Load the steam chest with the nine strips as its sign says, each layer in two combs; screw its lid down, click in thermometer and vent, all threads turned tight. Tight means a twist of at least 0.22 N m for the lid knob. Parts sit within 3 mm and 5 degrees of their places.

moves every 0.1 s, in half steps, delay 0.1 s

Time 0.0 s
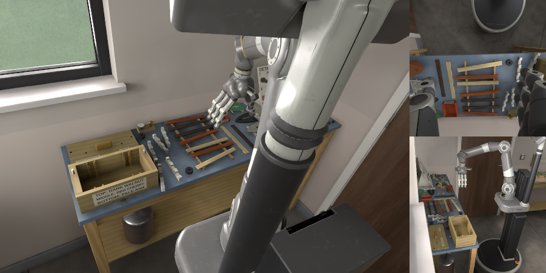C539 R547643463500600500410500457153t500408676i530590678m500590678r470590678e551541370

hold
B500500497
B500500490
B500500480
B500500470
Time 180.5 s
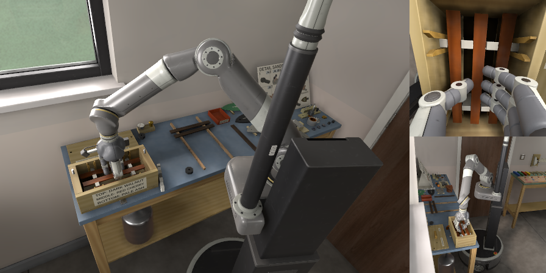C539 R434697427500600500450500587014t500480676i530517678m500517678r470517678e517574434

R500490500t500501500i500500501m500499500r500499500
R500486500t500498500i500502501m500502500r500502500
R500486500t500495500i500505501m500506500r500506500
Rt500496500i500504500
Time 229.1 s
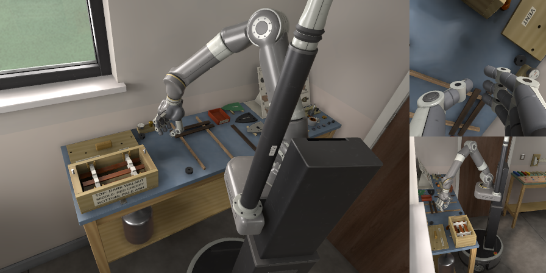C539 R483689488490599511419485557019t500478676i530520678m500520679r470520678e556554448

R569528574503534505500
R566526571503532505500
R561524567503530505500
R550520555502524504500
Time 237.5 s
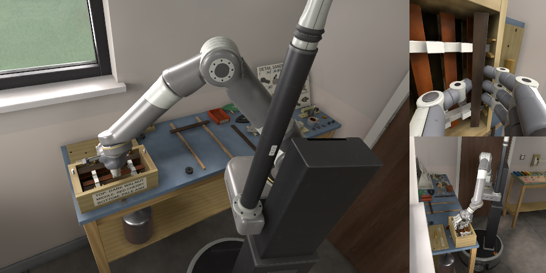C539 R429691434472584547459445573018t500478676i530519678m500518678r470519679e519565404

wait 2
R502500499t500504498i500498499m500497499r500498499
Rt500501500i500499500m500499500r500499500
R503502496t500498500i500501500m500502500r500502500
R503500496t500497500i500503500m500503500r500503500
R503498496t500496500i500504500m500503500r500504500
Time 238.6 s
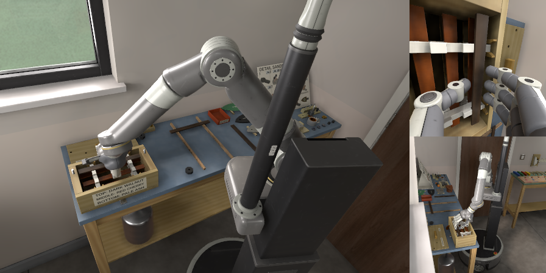C539 R430691433473584547459445573026t500474676i530523678m500523679r470523679e520564404

R500496500r500501499
hold
hold
R500478500
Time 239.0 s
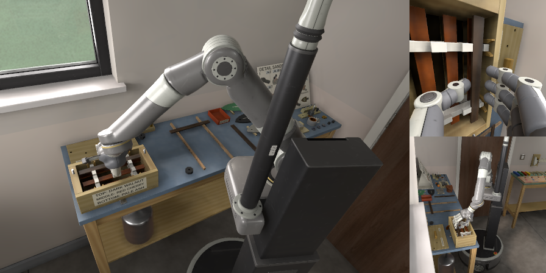C539 R430690433473584547459446573027t500474676i530524679m500524679r470524678e520563404

R500454500
R502432499
R505424504
R522434529495500496500
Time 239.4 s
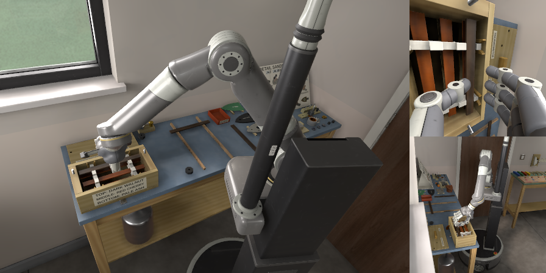C539 R430681433472584547459445573027t500474676i530524679m500524679r470524678e525560405

R542456557490500494500
R555486577487500493500
R561508583486500491500
R563522582485500490500
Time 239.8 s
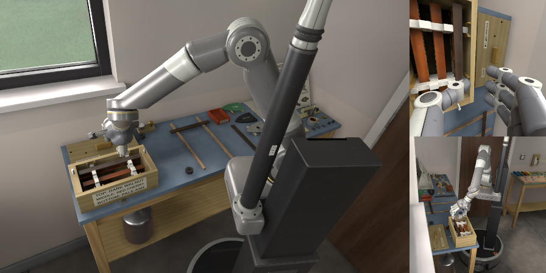C539 R438671443475587542457451576027t500474676i530524679m500524679r470524678e535553412

R561526583486500491500
R561526583486500491500
R562526580486500491500
R563526582486500491500
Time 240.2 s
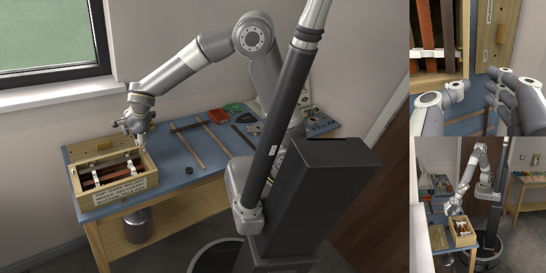C539 R453677463482593532453464581027t500474676i530524679m500524679r470524678e542551426

R561526583486498491500
R561526583486498491500
R562528580486500491500
R560526581486500491500
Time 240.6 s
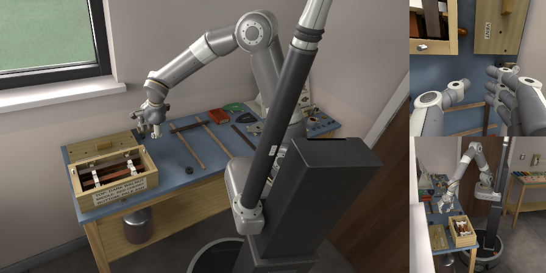C539 R465682479487596523451474583027t500474676i530524679m500524679r470524678e545553435

R560526581486500491500
R561526583487500493500
R563528582487500493500
R563526582486500491500
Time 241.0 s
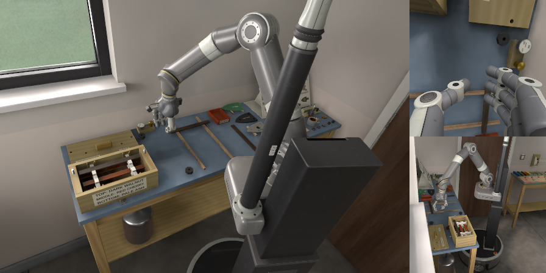C539 R480689499493599512449487585027t500474676i530524679m500524679r470524678e550559452

R560526581486500491500
R556526579487500493500
R555524573489500492500
R546520559492500493500
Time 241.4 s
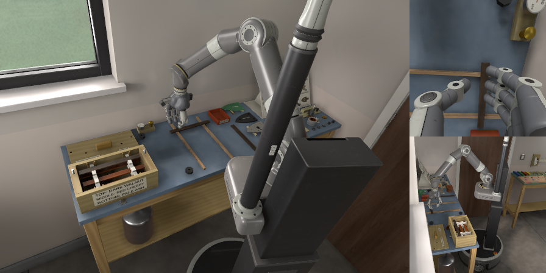C539 R492694514498600502449497586027t500474676i530524679m500524679r470524678e553565462

R532514542494500497500
R517506523
hold
hold
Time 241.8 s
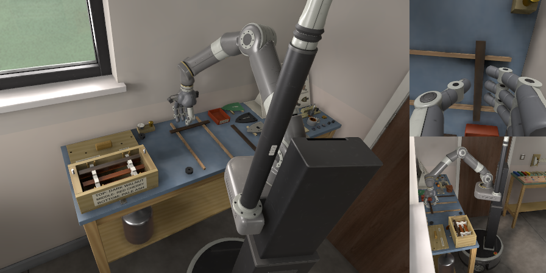C539 R499697524501600497449503586027t500474676i530524679m500524679r470524678e555571469

hold
R517510511t500498500i500502500m500502500r500501500e511506512
R535522522
R538534525500498500500
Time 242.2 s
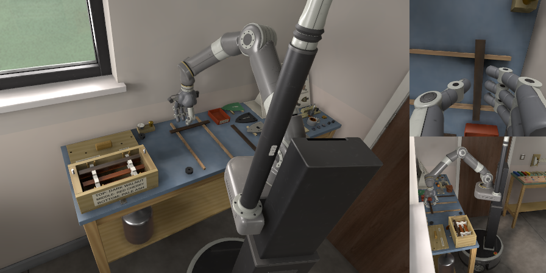C539 R500698525502600497449503586027t500474676i530524679m500524679r470525678e556571470

R527540517
R514538509
R506534503
R503520501
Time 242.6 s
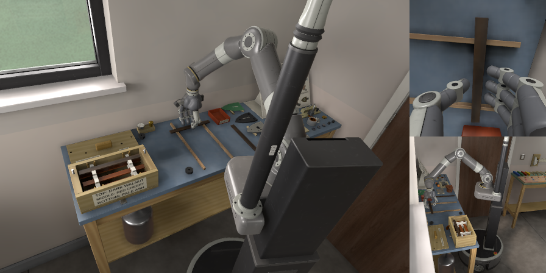C539 R506706529502600497448503585031t500472676i530526679m500526679r470525678e558575475

hold
R499500498
hold
Rt500504500i500495499m500495499r500496500
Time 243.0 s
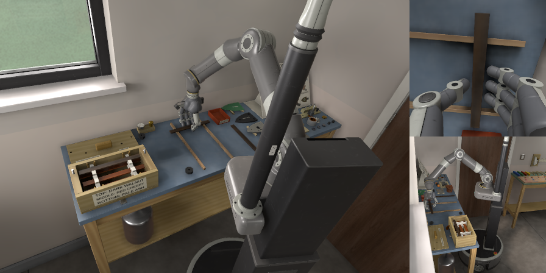C539 R507709529502600497448503585031t500472676i530526679m500526679r470525678e557576475

Rt500505500i500494499m500494499r500495500
Rt500505500
Rt500505500i500495500m500495500r500495500
Rt500505500i500496500m500496500r500495500
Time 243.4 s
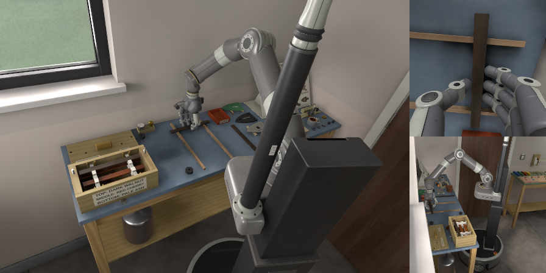C539 R507709529502600497448503585021t500476676i530521678m500521678r470521678e557576475

Rt500500499i500496500m500499500r500495500
Rt500503499i500500499r500499500
Rt500506498i500499499m500498499r500499499
Rt500510497i500498499m500497499r500498499
Rt500509497i500496499r500497498
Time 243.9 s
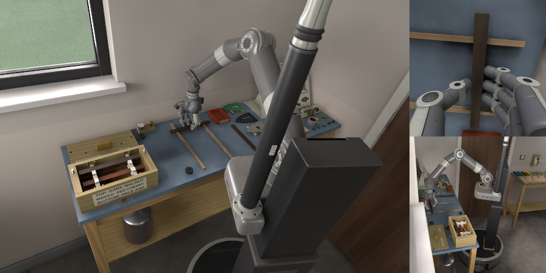C539 R507709529502600497448503585019t500477676i530520678m500520678r470519678e557576475

R500498500m500496499r500496499
R500492500i500495499
R500482500r500496499
R500470500r500495498
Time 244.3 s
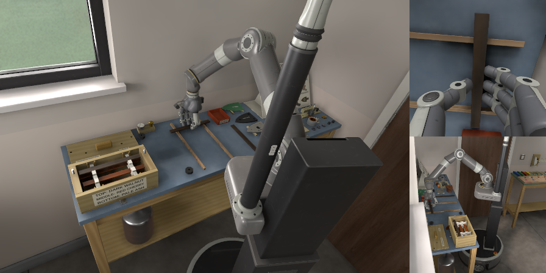C539 R507708529502600497448503585018t500478676i530520678m500520678r470520678e557576475

R500462500
R500458500
R500462500
R500474500
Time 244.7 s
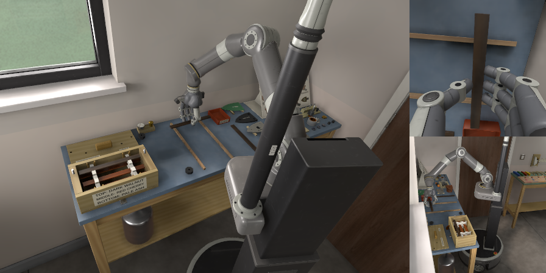C539 R507700529502600498448503585018t500478676i530520678m500520678r470519678e559572472

hold
hold
hold
R489496483496500497500
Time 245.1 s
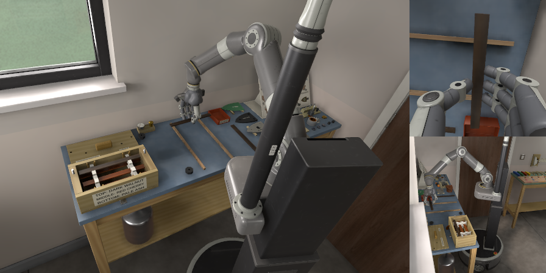C539 R506697529502600497448503585018t500478676i530520678m500520678r470519678e559570471

R477490462494500497500
R462484443494500497500
R452480428493502495500
R446478418490502494500
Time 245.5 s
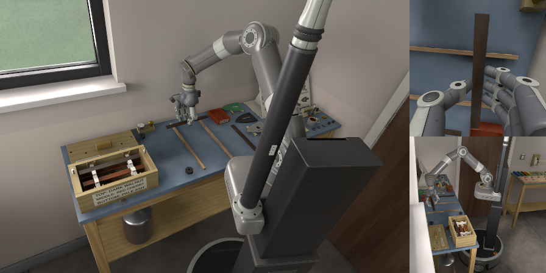C539 R501695519504600493448508585018t500478676i530520678m500520678r470519678e557569469

R445478414487500493500
R445476416487500493500
R444476417488500495500
R443478415488500495500
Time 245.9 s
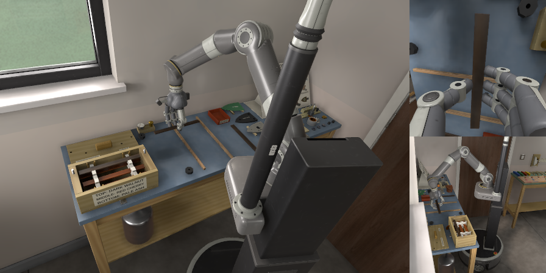C539 R489690501509598485449517584018t500478676i530520678m500520678r470519678e550567463

R445478414489500492500
R445478414489500492500
R445478414488500495500
R445476416488500495500
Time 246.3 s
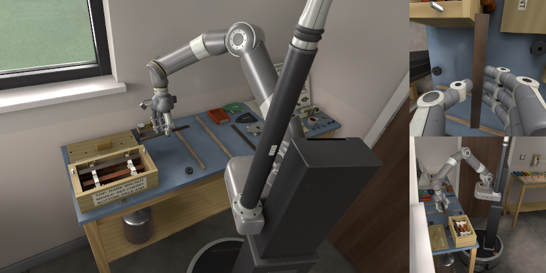C539 R476685481513596477450527583018t500478676i530520678m500520678r470519678e543567458

R445476416488502495500
R443478415488502495500
R445480414487500493500
R445478416487500493500
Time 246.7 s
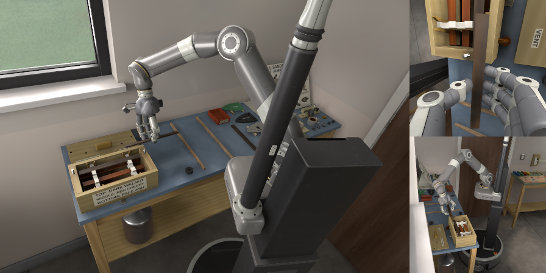C539 R462679460518593468453537580018t500478676i530520678m500520678r470519678e533570453

R445476416488500495500
R445478414490500494500e465524485
R445478414490500494500
R444482417488502495500
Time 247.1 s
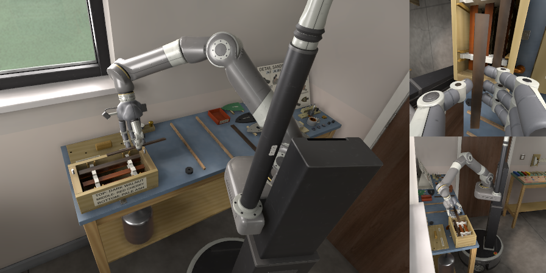C539 R452675443522590462454544577018t500478676i530520678m500520678r470519678e527574450

R444486417488502495500
R446498418488500495500
R453512425491500496500
R470528453494500497500
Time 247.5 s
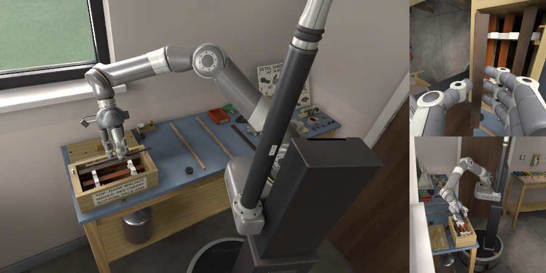C539 R440673425526585454457552573018t500478676i530520678m500520678r470519678e516582445

R489536479
R498526496
R500508500t500507498i500494498m500495498r500496499
hold
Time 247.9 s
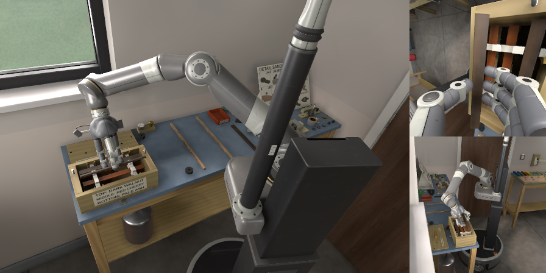C539 R437679420527584453457554572018t500478676i530520678m500520678r470519678e511588443

hold
R502506499492502498500
R502512499487502493500
R502522499489500492500
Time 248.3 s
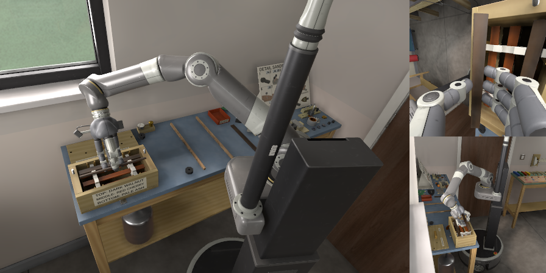C539 R437680420528582449459558570018t500478676i530519678m500519678r470519678e511589444

R503528496490498494500
R505534493
R504536495
R504528495
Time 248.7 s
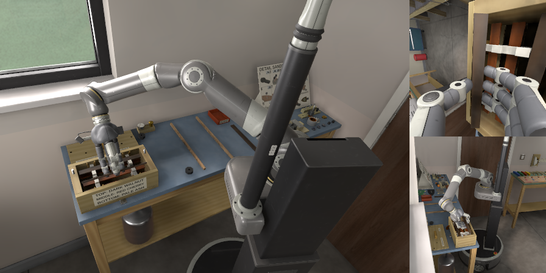C539 R438687419531578445460563567018t500478676i530519678m500519678r470519678e508597446

R503522496
R501514497504502503500
R500510500507502505500
R502506499513500507500
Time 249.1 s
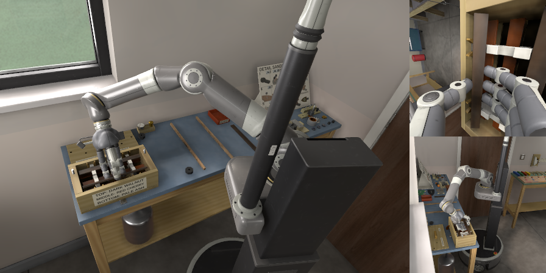C539 R438691418530579446460562568018t500478676i530519678m500519678r470519678e508598446

R502506499513500507500
R502502499509500504500
R502500499504500503500
hold
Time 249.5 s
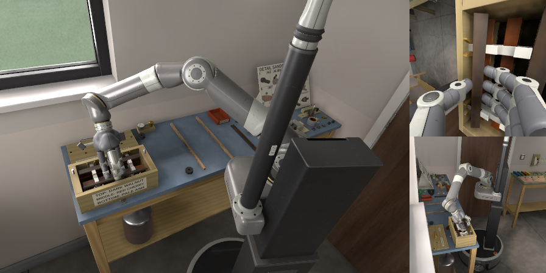C539 R438692418527584452458555572018t500478676i530519678m500519678r470519678e509593444

hold
R500502500t500505499i500497499m500497500r500497499
R499502503t500502500i500499500m500499500r500499500
R499502503t500499500i500501500m500501500r500501500
R499502503t500498500i500502500m500502500r500502500
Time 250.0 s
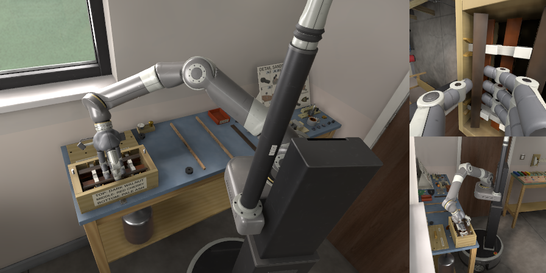C539 R438692419526584452458555572019t500478676i530519678m500519678r470519678e509593445

R499498503t500497500i500504500m500504500r500504500
R499494503t500497500r500504500
R499490503
R499488503
